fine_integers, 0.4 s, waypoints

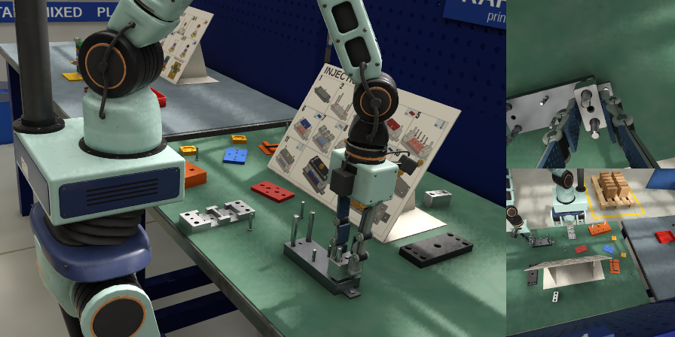R 310 -299 61, -1 0 -100, 1 -100 0, 27. Base. Camera -287 -876 548, 52 76 -39, 84 -53 8
31015,-29888,6059,-31403,-154,117,2723,0,0,0

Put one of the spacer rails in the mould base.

30999,-29877,5110,-31403,-155,120,32,-6,3,0
